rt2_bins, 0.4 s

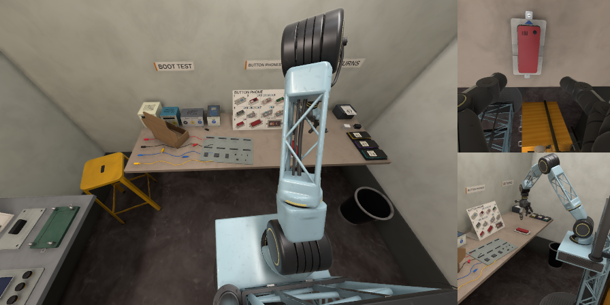R 651 -320 978, -5 -9 -99, -5 -99 9, 80, tips 0 -52 176, 30 125 157, 0 51 178, -30 125 157. Camera 15 196 1639, 61 -6 -79, -9 -100 0

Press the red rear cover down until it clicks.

1 128 128 128 128 128 128 122 128 128 128 128 128 128 128 128 128 128 128 128
